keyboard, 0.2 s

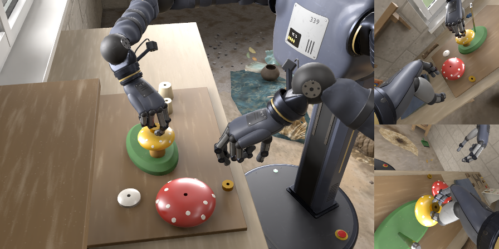R -92 654 783, -1 100 0, 73 1 -68, 21, tips 15 29 124, 24 66 125, 5 65 124, -10 40 61, -21 40 55. L 112 577 587, 0 100 0, 100 0 -1, 54, tips 15 -12 124, 23 -81 125, 6 -81 126, -10 -40 66, -21 -39 59. Base. Camera 793, -1 64 77, 100 1 0

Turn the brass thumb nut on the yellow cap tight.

R> e22 x15 thumb -1 -5 3 index 1 3 0 middle 1 2 1 ring 0 1 -2 little -1 0 -2
